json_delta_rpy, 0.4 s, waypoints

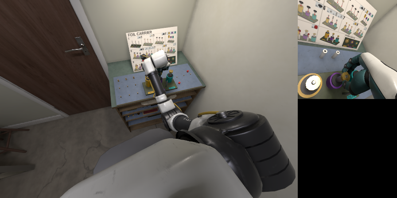R 515 -336 138, 0 0 -100, 69 -72 0, 17, tips 11 30 124, 25 61 125, 7 63 125, -10 43 56, -22 42 51. Base. Camera 59 -32 672, 47 -22 -86, -42 -91 0

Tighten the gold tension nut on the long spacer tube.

{"arm": {"position": {"x": -1.2, "y": -0.6, "z": 0.0}, "rotation": {"roll": 0.2, "pitch": 0.0, "yaw": 1.8}, "grip": 0.03, "thumb": {"thumb_x": 13.8, "thumb_y": 30.0, "thumb_z": -12.4}, "index": {"index_x": -4.7, "index_y": -14.7, "index_z": -6.6}, "middle": {"middle_x": -1.8, "middle_y": -16.5, "middle_z": -7.5}, "ring": {"ring_x": -0.2, "ring_y": -0.5, "ring_z": 0.2}, "little": {"little_x": 0.6, "little_y": -0.7, "little_z": 0.2}}, "base": {"forward": -0.1, "left": -0.1, "turn_left": -0.1}}
